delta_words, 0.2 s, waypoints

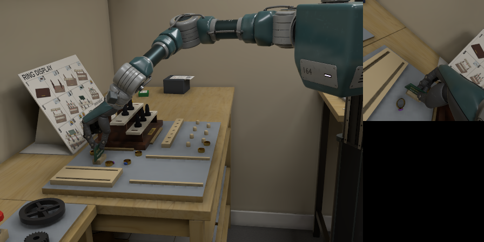R -260 410 1074, -1 100 0, -99 -1 15, 0, tips 15 37 124, 24 52 126, 6 53 125, -10 40 65, -21 40 58. Base. Camera 478, -1 30 95, 100 4 0

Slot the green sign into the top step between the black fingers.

R up 51 away 10 close 1t501513495i498492497m500495498r500500496l500500496 B500500499
